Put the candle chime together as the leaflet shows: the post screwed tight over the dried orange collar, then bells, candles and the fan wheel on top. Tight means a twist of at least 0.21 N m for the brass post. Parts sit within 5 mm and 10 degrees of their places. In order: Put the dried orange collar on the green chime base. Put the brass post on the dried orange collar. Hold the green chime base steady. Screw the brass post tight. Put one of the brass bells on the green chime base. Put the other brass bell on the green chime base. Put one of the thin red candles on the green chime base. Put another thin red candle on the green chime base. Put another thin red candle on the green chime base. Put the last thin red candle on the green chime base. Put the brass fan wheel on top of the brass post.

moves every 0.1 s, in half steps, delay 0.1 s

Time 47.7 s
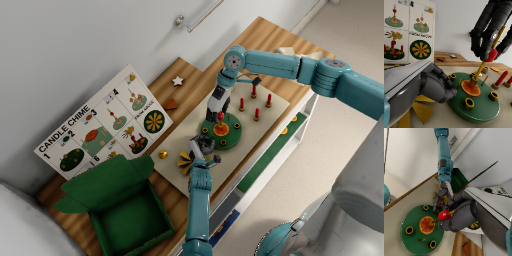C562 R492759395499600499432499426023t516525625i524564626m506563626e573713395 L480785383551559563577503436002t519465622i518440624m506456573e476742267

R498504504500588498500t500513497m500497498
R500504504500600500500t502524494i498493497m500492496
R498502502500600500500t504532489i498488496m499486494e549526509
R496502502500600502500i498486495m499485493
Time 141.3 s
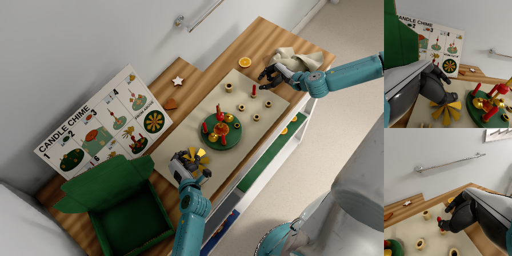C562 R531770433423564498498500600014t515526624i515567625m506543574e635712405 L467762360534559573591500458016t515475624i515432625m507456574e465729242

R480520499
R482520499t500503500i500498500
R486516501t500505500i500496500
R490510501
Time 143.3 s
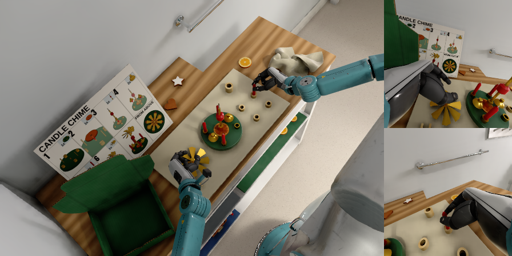C562 R526774433423564498498500600000t516536624i516558625m506544568e629715405 L467762360534559573591500458016t515475624i515432625m507456574e465729242

R496452492
R489448477t501510497m500500497
R475462451500498500500
R462478430
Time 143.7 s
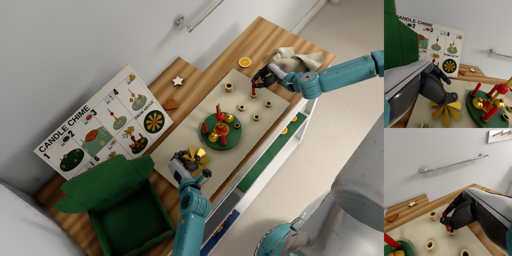C562 R525765430423564499498500600000t515536624i516558625m507544565e630712406 L467762360534559574591500458016t515475624i515432625m507456574e465729242

R453490415500496500500m500501498
R450494407500496500500e448526499
R450496405500496500500e440526498
R454498413500496500500e441526494
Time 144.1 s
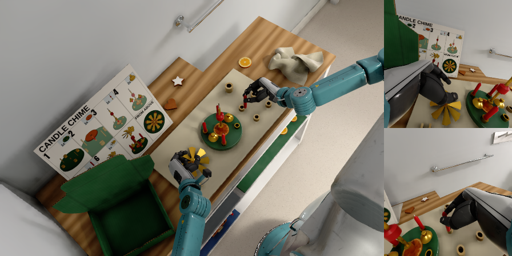C562 R515763411423564497496500600000t515536624i516558625m507545563e623716406 L467762360534559573591500458016t515475624i515432625m507456574e465729242

R463500428e449524489
R475504451500498500500
R486508473
R493510488500498500500
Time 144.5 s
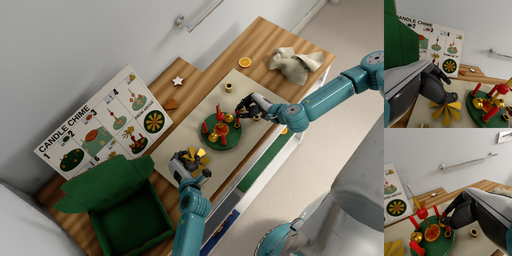C562 R508763398424564495494500600000t515536624i516558625m507545562e611722404 L467762360534559574591500458016t515475624i515432625m507456574e465729242

R498508496
R500506500
hold
R500502500
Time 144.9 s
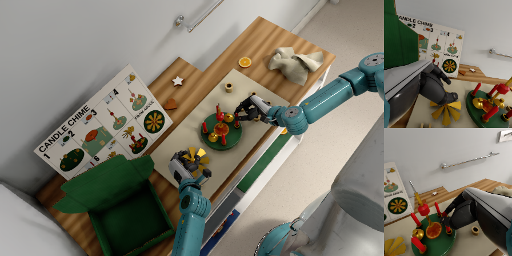C562 R508764397424564495493500600000t515536624i516558625m507545562e611722403 L467762360534559573591500458016t515475624i515432625m507456574e465729242

hold
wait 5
R502502502
R502506502502500502500
R502510500
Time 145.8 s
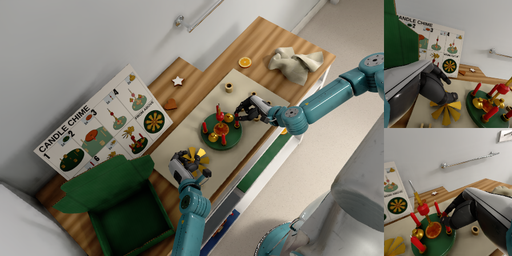C562 R508765397423564495493500600000t515536624i516558625m507545562e611722403 L467762360534559574591500458016t515475624i515432625m507456574e465729242

R500510498
R500510500
R500512500
R500512500
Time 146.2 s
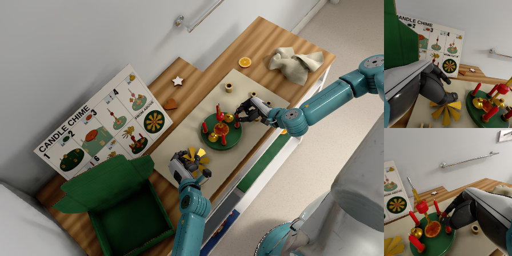C562 R508767397423564495493499600000t515536624i516558625m507545562e612724403 L467762360534559574591500458016t515475624i515432625m507456574e465729242

R500512500
R500512500
R500510500
R500506500
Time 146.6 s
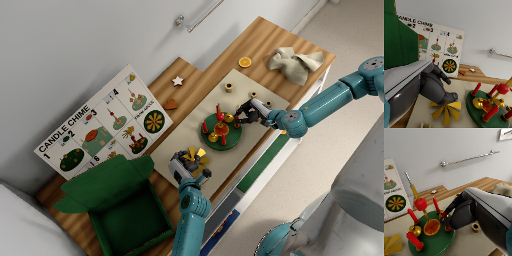C562 R508770397423564495493499600000t515536624i516558625m507545562e611725402 L467762360534559573591500458016t515475624i515432625m507456574e465729242

R500504500
R500504500
hold
hold
Rt501505499i501495499 L500506498500496500500
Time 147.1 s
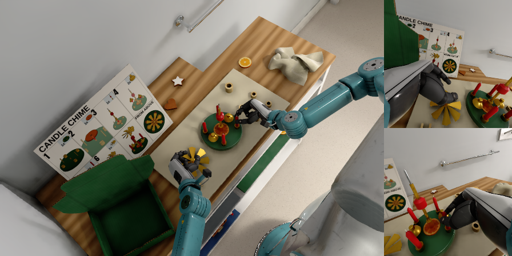C562 R508770397423563495493499600000t516536624i516558625m507545562e611726402 L467762360534559574591500458016t515475624i515432625m507456574e465729242

Rt499500500i500500501 L498516496500490500500
Rt500499500i500501500 L498530494498482500500
R502500502t500498500i500501500 L498540492496474500500
R504494502t500498500i500502499 L498544492496470500500
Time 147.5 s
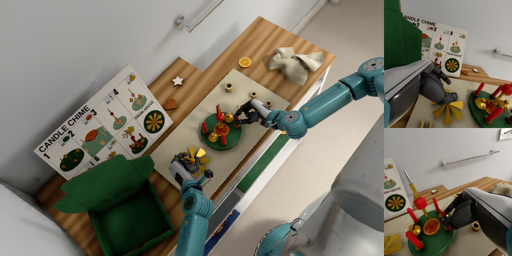C562 R508770397423564495493499600002t516535624i516559626m507545562e611726402 L466765359528559575593500465016t515475624i515432625m507456574e468733242

R510488501t500497500i499503500 L498544492498470500500
R518478505t500494500i499506500m500499504 L498538492498474500500e529534510
R529468514e529472516 L498530494498480502500
R538456534m500499508e545456521 L498520496498486502500
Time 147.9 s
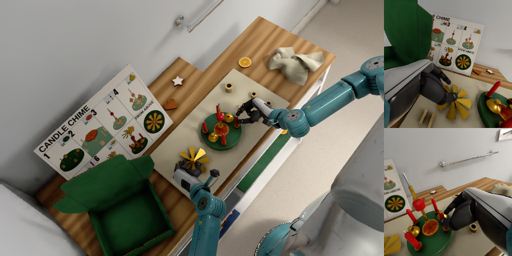C562 R510768398423564495493499600007t516531624i515562626m507545563e614724402 L465774357513561578599499484016t515475624i515432625m507456574e475741244

R545446551m500500504e559448518 L500512498500492500500
R552440563e571444514 L500504498500496500500
R552440567m500500502e573440509
R546446563
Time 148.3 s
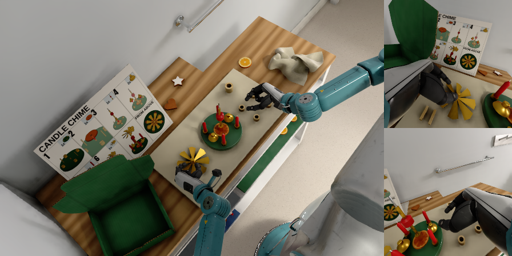C562 R519757407423564495493499600012t516528624i515566626m507544569e625714406 L464777357507561579600500491016t515475624i515432625m507456574e478744245

R537454552
R526468536m499500502
R517480521m499500502
R509492509m500500502
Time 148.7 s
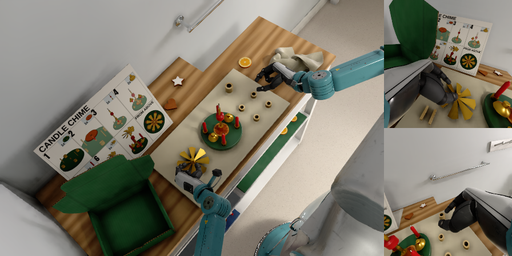C562 R527748418423564495493499600012t516528624i515566626m507543571e636705406 L464777357507561579600500491016t515475624i515432625m507456574e478744245

R502498504m500500502
hold
hold
hold
L500504504
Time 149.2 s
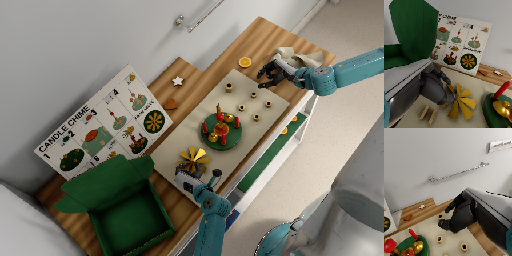C562 R528746420423564495493499600012t516528624i515566626m506543574e638704406 L464777357507561579600500491016t515475624i515432625m507456574e478744245

L500508508
L501514514
L501518516
L503520520
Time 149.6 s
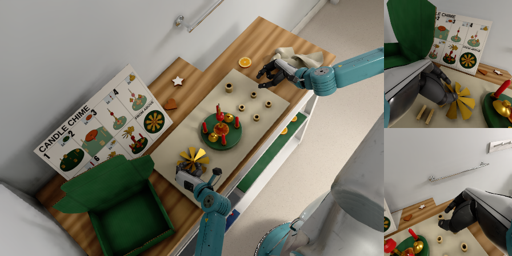C562 R528747420423564495493499600012t516528624i515566626m506543574e638704406 L465779359507561579600500491016t515475624i515432625m507456574e479745247

L503522522
L503522522
L501520518t500497500i500502500
L501514514t500495500i500504500
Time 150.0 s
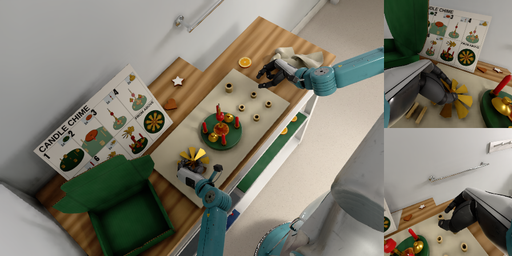C562 R528747420423564495493499600012t516528624i515566626m506543574e638704406 L465784364507561579600500491015t515474624i515432625m507456574e481747252

L500508508t500495500i500504500
L500504504t500495500i500504500
Lt500496500i500504500
Lt500496500i500504500
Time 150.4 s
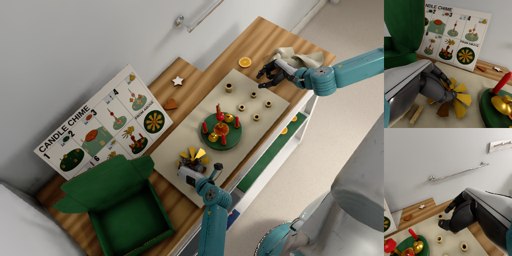C562 R528747420423564495493499600012t516528624i515566626m506543574e638704406 L465785365507561579600500491008t515469624i516436625m507456574e482748253

Lt500496500i500505500
Lt500496500i500505500
Lt500495500i501505500
Lt500497499i500502499
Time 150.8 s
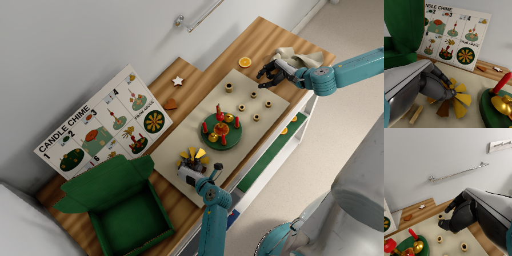C562 R528747420423564495493499600012t516528624i515566626m506543574e638704406 L465785365507561579600500491002t515465625i516441626m507456574e482748253

Lt500493497i501506497m500500498
Lt501489496i502510496m500500497
Lt501489496i502511496
Lm500500497
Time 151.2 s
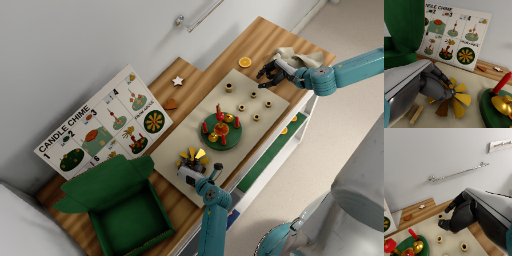C562 R528747420423564495493499600012t516528624i515566626m506543574e638704406 L465785365507562579600500491000t515464624i516442625m507456572e482748253

Lm500500497
Lm500500497
L500496500m500500497
L500490500
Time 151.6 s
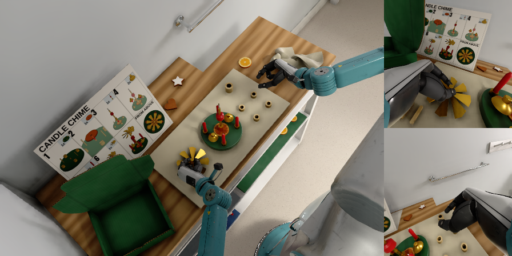C562 R528747420423564495493499600012t516528624i515566626m506543574e638704406 L465785365507562579600500491000t515464624i516442625m507456569e482748253

L500478500m500500497
L504462502e484488501
L512444503m500500497e480486503
L524428506e483488509
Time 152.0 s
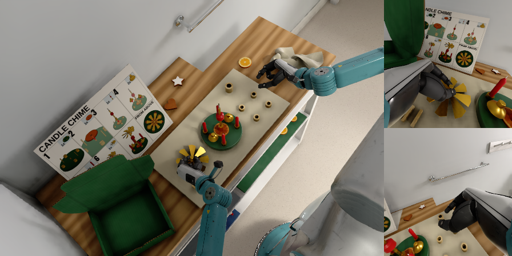C562 R528747420423564495493499600012t516528624i515566626m506543574e638704406 L466777365507561579600500491000t515464624i516442625m507456565e479746253

L535414510500502500500e487488517
L543404513500504500500t502490497m500499498e488486525
L545400513500504500500e488486535
L545400513500504500500e491486545
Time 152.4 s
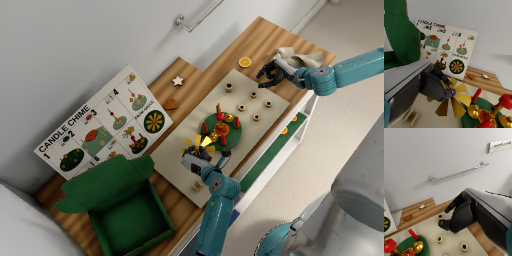C562 R528746420423564495493499600012t516528624i515566626m506543574e638704406 L473761367508561579599500490000t515464624i516442625m507455563e477744256

L545400513500504500500e493486553
L547398513500504500500e494482561
L543408521500504500500e498480570
L540422536500504500500e505478578
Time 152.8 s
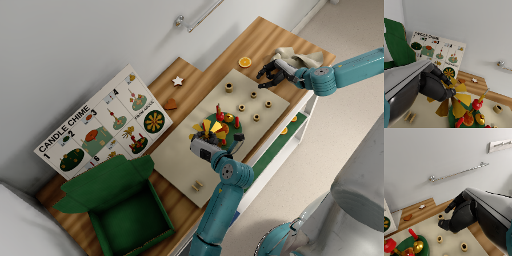C562 R528747420423564495493499600012t516528624i515566626m506543574e638704406 L483739370510561578599500487001t515464624i516442625m507455563e476741267

L534444556500504500500e515476581
L527468578500504500500e523476583
L523486587e527478574
L517498581500502500500
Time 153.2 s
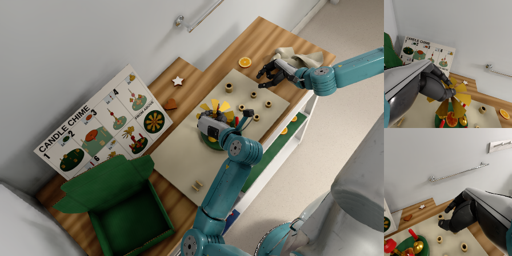C562 R528746420423564495493499600012t516528624i515566626m506543574e638704406 L490729383512562578599500485001t515464624i516442625m507455563e478736283

L510504562500502500500
L506510534
L503508514502502500500
L500508504
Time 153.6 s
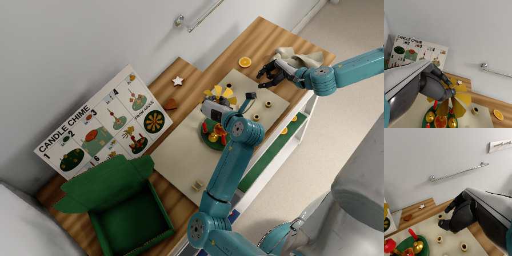C562 R528747420423564495493499600012t516528624i515566626m506543574e638704406 L492730394513562577599500484001t515464624i516442625m507455563e483733293

L498508500
hold
L500502500
hold
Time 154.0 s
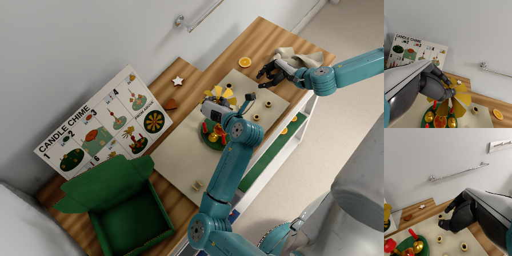C562 R528747420423564495493499600012t516528624i515566626m506543574e638704406 L492731394513561578599500483001t515464624i516442625m507455563e483734293

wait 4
L500500500
L500502500
L500504500
L500506500
L500506500
L500506500
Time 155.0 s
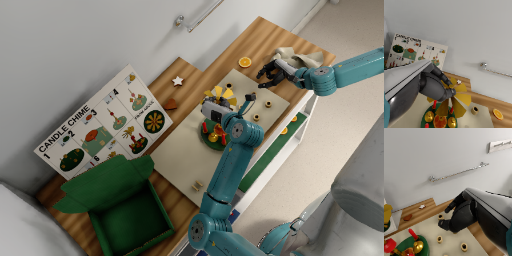C562 R528747420423564495493499600012t516528624i515566626m506543574e638704406 L492732394513561578599500483001t515464624i516442625m507455563e483735292

L500506500
L500506500
L500506500
L500504500
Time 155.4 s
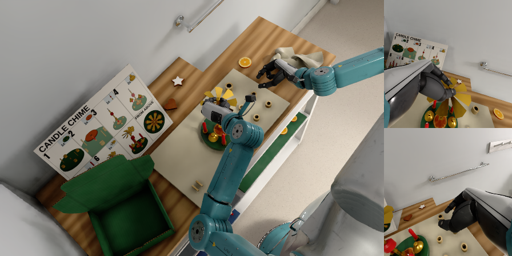C562 R528747420423564495493499600012t516528624i515566626m506543574e638704406 L492734394514561578599500483001t515464624i516442625m507455563e483735292

L500504500
L500504500
L500506500
L500508500
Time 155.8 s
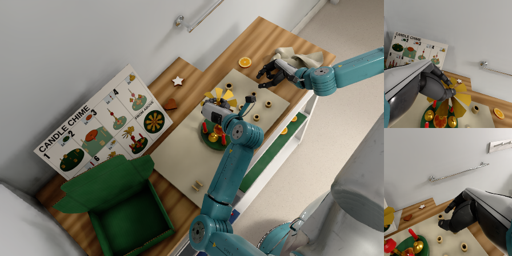C562 R528747420423564495493499600012t516528624i515566626m506543574e638704406 L492735394514561578599500483001t515464624i516442625m507455563e484736292

L500510500
L500512500
L500512500
L500512500
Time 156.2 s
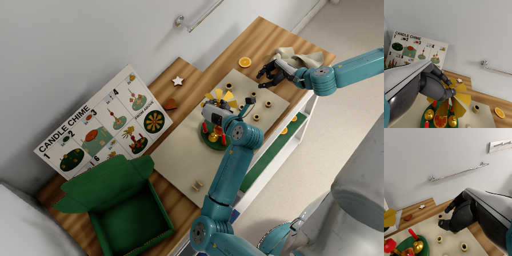C562 R528747420423564495493499600012t516528624i515566626m506543574e638704406 L492737395513561578599500483001t515464624i516442625m507455563e484737291

L500508500
hold
hold
Lt501495499i501505499
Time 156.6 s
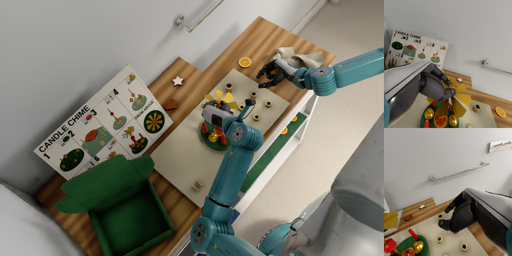C562 R528747420423564495493499600012t516528624i515566626m506543574e638704406 L492738395513561578599500483001t516464624i516442625m507455563e484737291

Lt499500500i500501500
Lt500501500i500499500
L500500500t500502500i500499500
Lt500502500i500498500
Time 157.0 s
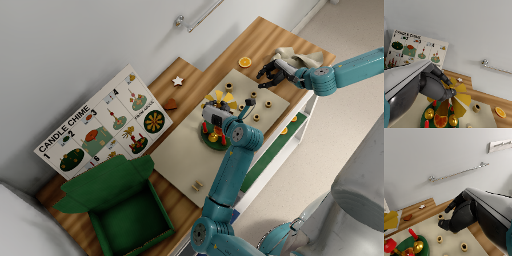C562 R528747420423564495493499600012t516528624i515566626m506543574e638704406 L492738394513561578599500483003t516465624i516440625m507455563e484737291

Lt500503500i500497500
Lt500507500i499493500m500501504
Li499494500
Lm500501508
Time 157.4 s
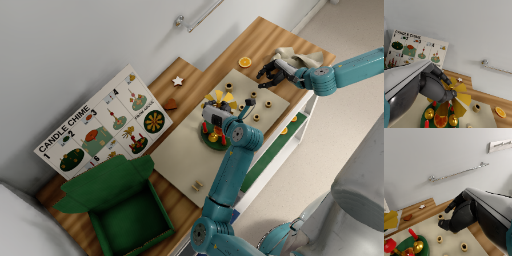C562 R528747420423564495493499600012t516528624i515566626m506543574e638704406 L492738394513561578599500483011t516471624i516434625m507456565e484737291

Lm499500505
Lm499500504
Lm500500502
Lm500500502
Lm500500502
L500496498t500506500i500495500m500500502
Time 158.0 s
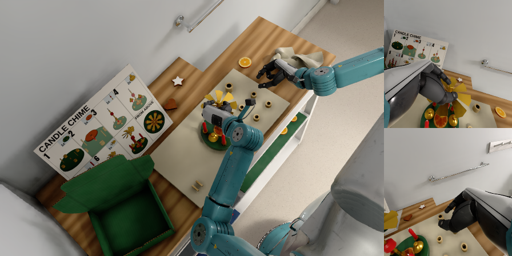C562 R528747420423564495493499600012t516528624i515566626m506543574e638704406 L492738394513561578599500483014t515473624i515432625m506456571e484737291

L500494494t500512500i500489500m500500502
L495486486t500514500i500487500m500500502e486492495
L493478476i500490500
L488466465
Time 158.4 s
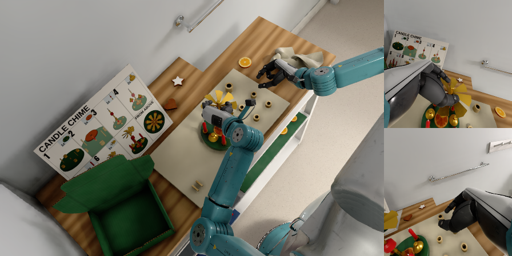C562 R528747420423564495493499600012t516528624i515566626m506543574e638704406 L491736392513561578599500483031t515485624i515421626m506456574e482736289

L479456451
L470446442
L464442436e460480464
L464444438e460478464
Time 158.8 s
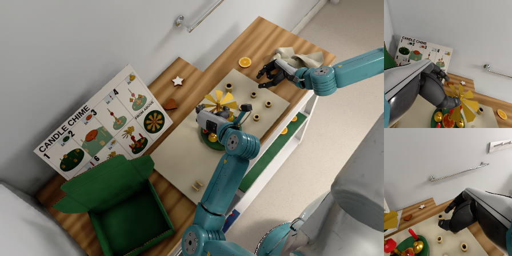C562 R528746420423564495493499600012t516528624i515566626m506543574e638704406 L488728383513561578599500483035t515488624i515418626m506456574e478735285

L471452446e468480470
L479464459
L486476475
L491488487
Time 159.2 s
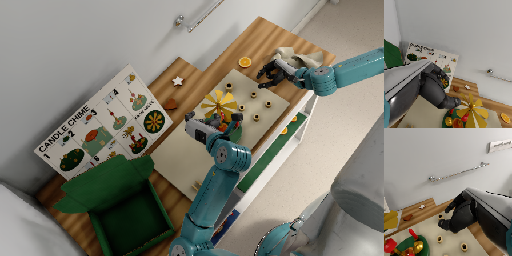C562 R528746420423564495493499600012t516528624i515566626m506543574e638704406 L481718372514561578599500483035t515488624i515418626m506456574e471731278

hold
hold
hold
hold
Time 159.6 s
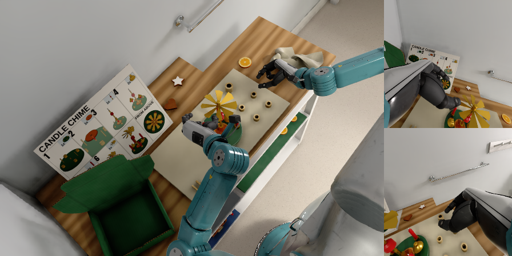C562 R528747420423564495493499600012t516528624i515566626m506543574e638704406 L480716370513561578599500483035t515488624i515418626m506456574e470730277

hold
hold
hold
hold
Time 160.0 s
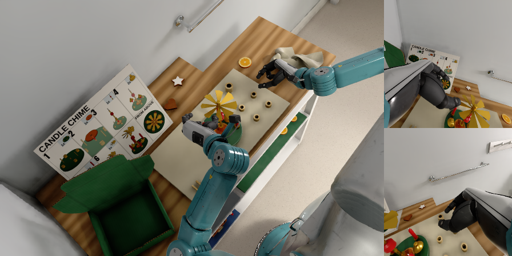C562 R528747420423564495493499600012t516528624i515566626m506543574e638704406 L480716370513561578599500483035t515488624i515418626m506456574e470730277

hold
hold
hold
hold
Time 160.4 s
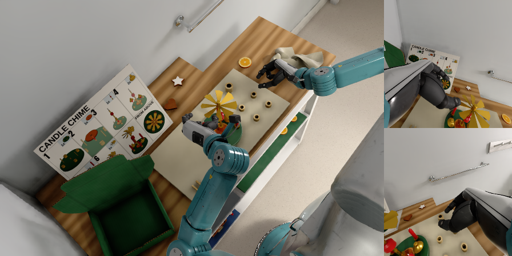C562 R528747420423564495493499600012t516528624i515566626m506543574e638704406 L480716370513561578599500483035t515488624i515418626m506456574e470730277

done
